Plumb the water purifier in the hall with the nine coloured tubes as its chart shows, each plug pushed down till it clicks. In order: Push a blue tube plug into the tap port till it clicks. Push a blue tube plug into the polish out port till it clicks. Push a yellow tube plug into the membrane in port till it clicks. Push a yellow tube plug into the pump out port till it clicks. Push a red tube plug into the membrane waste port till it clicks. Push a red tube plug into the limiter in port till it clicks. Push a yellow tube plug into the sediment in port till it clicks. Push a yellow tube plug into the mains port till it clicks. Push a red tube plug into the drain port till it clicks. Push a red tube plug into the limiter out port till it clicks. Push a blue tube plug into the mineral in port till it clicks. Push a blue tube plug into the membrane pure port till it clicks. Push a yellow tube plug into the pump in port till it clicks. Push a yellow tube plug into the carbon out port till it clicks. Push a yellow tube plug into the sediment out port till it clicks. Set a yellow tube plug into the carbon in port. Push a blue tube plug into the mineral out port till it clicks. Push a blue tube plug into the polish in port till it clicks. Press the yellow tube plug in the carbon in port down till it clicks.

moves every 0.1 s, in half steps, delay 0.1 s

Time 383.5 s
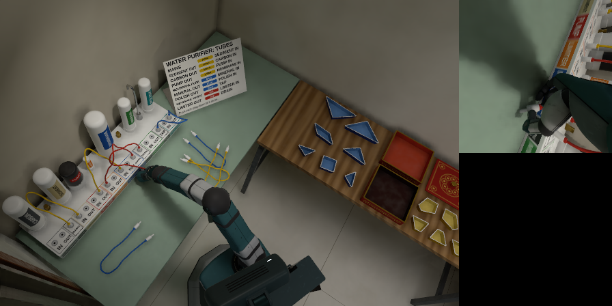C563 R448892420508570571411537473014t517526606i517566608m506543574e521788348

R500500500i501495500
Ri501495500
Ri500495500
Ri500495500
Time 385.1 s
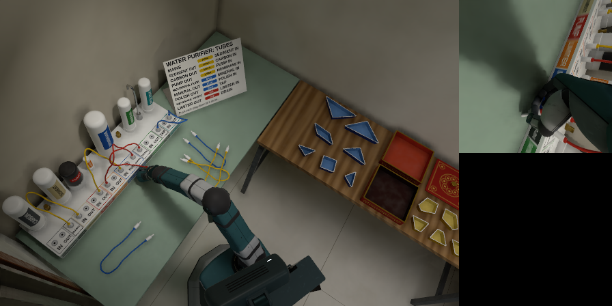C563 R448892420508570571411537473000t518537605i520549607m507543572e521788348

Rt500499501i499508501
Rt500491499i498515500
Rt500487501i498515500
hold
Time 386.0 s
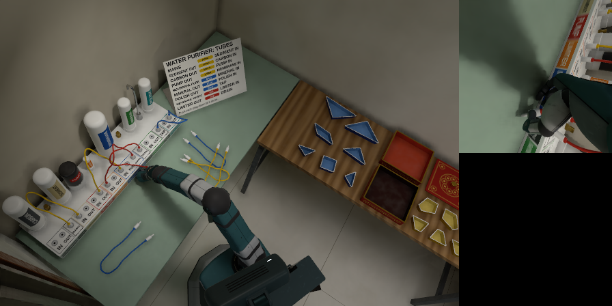C563 R448892420508570571411537473015t517526606i517568608m506544575e521788348

R498482486500498500500
R499480484
R499480484500498500500
R499478484500498500500
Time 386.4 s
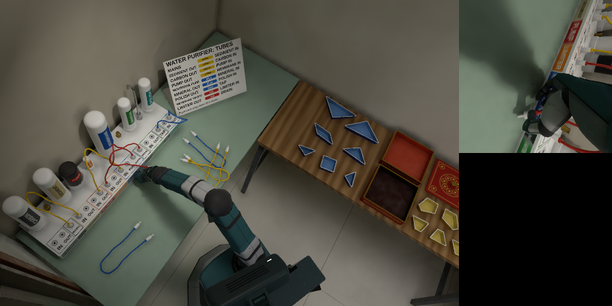C563 R447888417507570571411537472015t517526606i517568608m506544575e523786346

R499478484500498500500
R499480482500496500500
R499486488
hold
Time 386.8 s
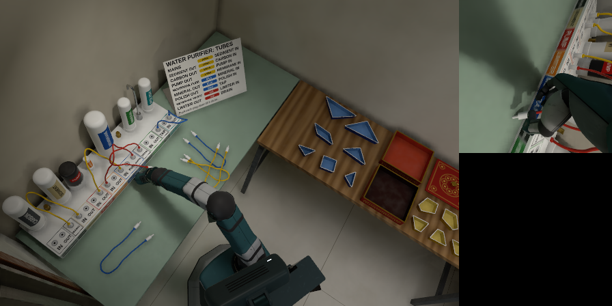C563 R447884414505570571412537470015t517526606i517568608m506543575e525783343

hold
hold
hold
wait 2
R521460486t498489502i498512502
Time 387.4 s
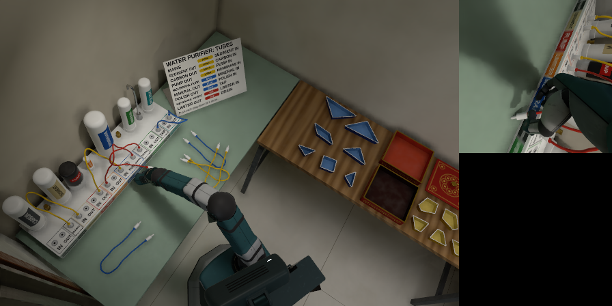C563 R447883413505570571412537470015t517526606i517568608m506543575e525783343

R543424475498504501500t498486511i498520515
R543426477493514504500t498482516i498520517
R530456489485524506500t501487514
R521474500477532509500t501491508
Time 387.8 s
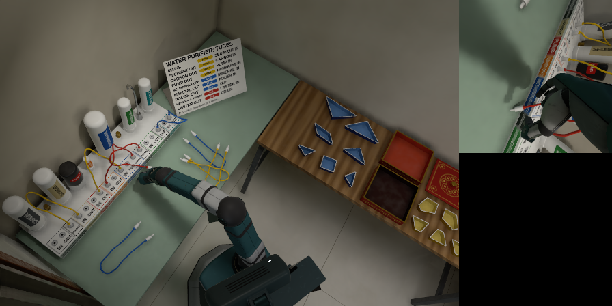C563 R453872409506572569410535472039t516512617i515588622m506543575e534777336

R518478503476538511500
R514482504475542513500
R512488505473544514500
R510488505472546512500t498499499
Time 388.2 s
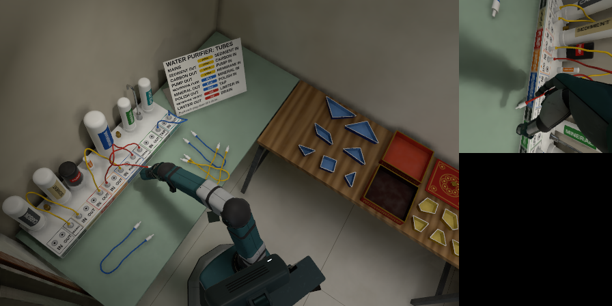C563 R457868408516583553403524493049t517503625i515591625m506543575e537776335

R509490508474546512500
R507494509475546513500
R507496509477546513500
R505496509477544513500
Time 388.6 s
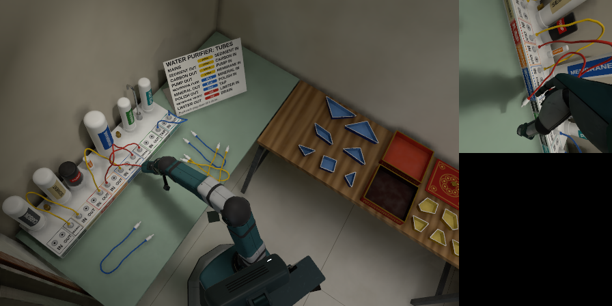C563 R459866409522593529404516522050t515503624i515591625m506544575e537776337

R505498509478544510500
R501500512479544512500
R499502513479546512500
R498506513479546512500
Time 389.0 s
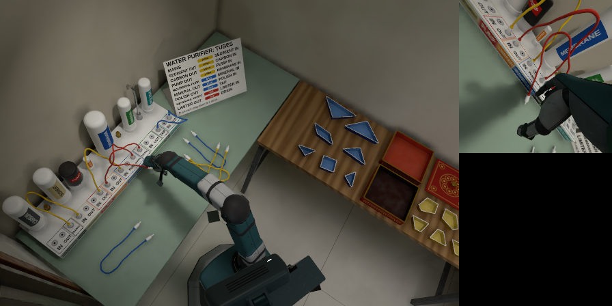C563 R460866410519598506415514550050t515502624i515591625m506544575e536777339

R496508514478546510500
R494510514478546510500
R492512515479548512500
R492516515481548512500
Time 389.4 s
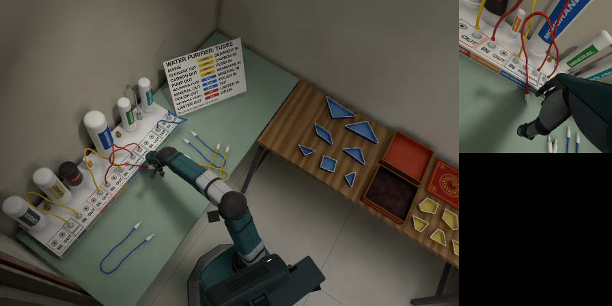C563 R458867412509598484435518574050t515502624i515591625m506544575e534779342

R490520517482546509500
R488526518484542509500
R486534516486536508500
R484558515491522505500
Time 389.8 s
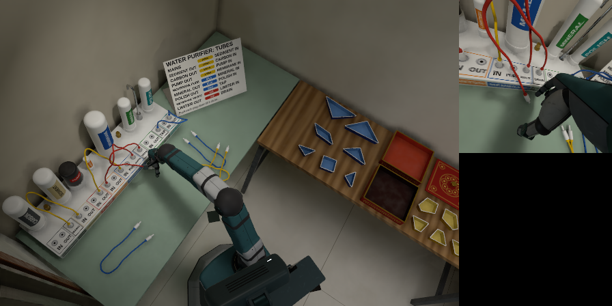C563 R455872415493595470462525589050t515502624i515591625m506543575e531782347

R484578515497510503500
R488568510
R498540501
R503516489
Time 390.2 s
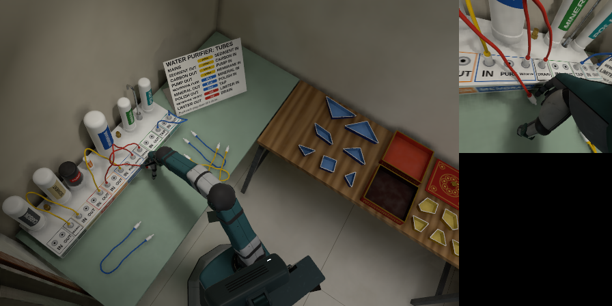C563 R452885417488594467471528591050t515502624i515591625m506544575e525788352

R506506477500498500500
R507500473
R507498473500496500500
R504498472
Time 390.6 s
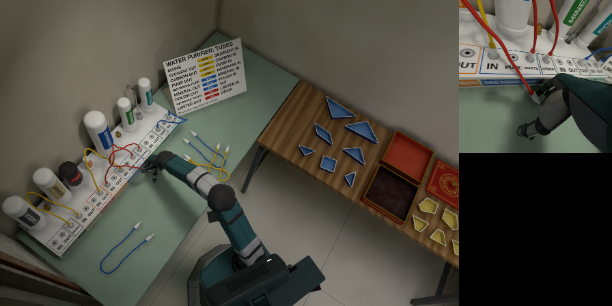C563 R453887413488594467470528591050t515502624i515591625m506544575e526787351

R504500472500496500500
R502500470500496500500
R497500468500496500500
R494498466500494500500
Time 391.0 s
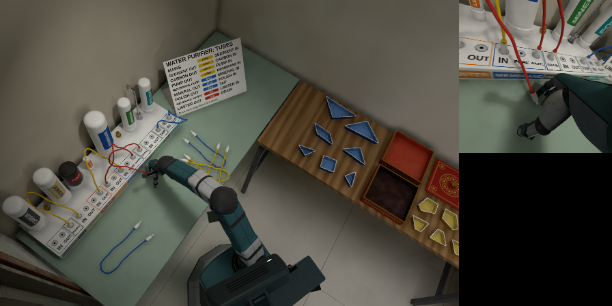C563 R454887407488594467467528590050t515502624i515591625m506543575e527784348

R494498466500494500500
R495500468499494498500
R496498470
R500488485500498500500
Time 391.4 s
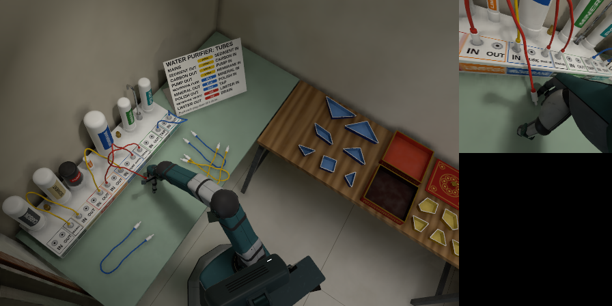C563 R453887401490594466463528589050t515502624i515591625m506544575e528783344

R506476500500502500500
R510464512
R510456514500504500500
R508464514
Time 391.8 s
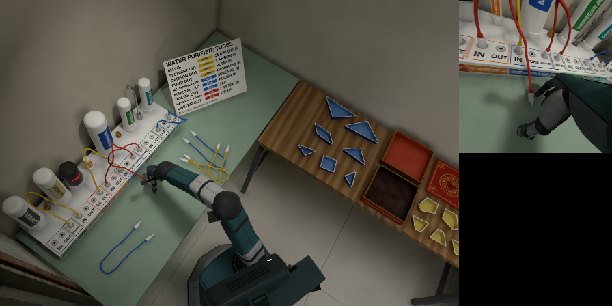C563 R454882400490594466464528589050t515502624i515591625m506544575e530781342

R504478515498504499500
R495490520495506497500
R490496522492508494500
R480500524489510491500
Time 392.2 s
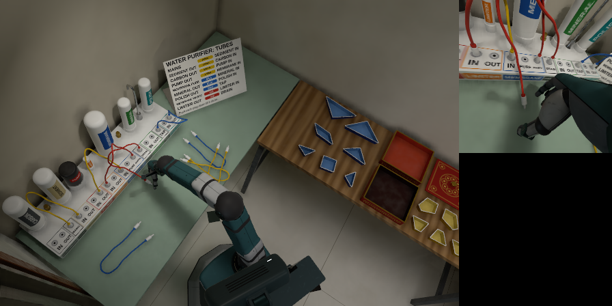C563 R454877403490593465467530590050t515502624i515591625m506544575e531780343

R472502527485512490500
R465502531484512488500
R463500529484512488500
R476500517490510493500
